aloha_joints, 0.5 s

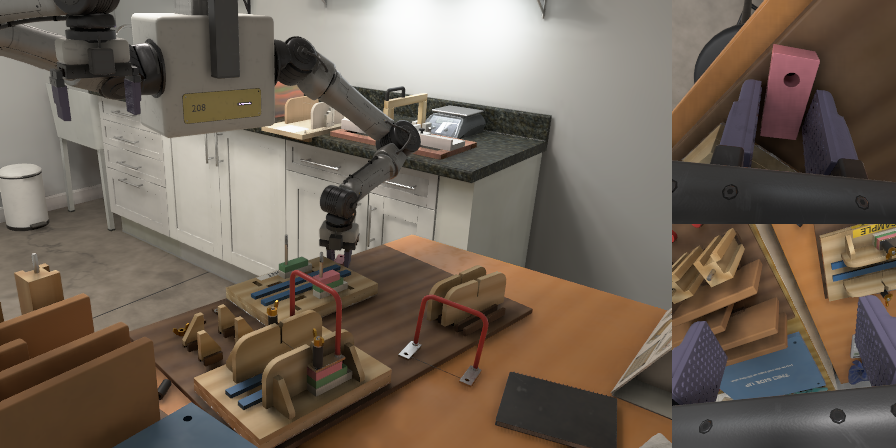R joints 134 64 -119 103 -70 97 -145, 466 -398 519, 0 0 -100, 0 100 0, 94. L joints 30 51 -81 121 41 -85 22, 272 230 30, -8 11 -99, 77 64 1, 33. Torso joints 572. Base. Camera 1436 -668 698, -74 56 -36, 60 80 3
[0.526, 0.882, -1.407, 2.106, 0.716, -1.484, 0.387, 0.35, 2.337, 1.120, -2.073, 1.793, -1.223, 1.700, -2.528, 1.00, 0.572, 0.000, 0.000, 0.000]

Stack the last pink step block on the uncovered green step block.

[0.526, 0.882, -1.407, 2.105, 0.716, -1.484, 0.387, 0.00, 2.337, 1.120, -2.073, 1.793, -1.223, 1.700, -2.528, 1.00, 0.572, 0.000, 0.000, 0.000]
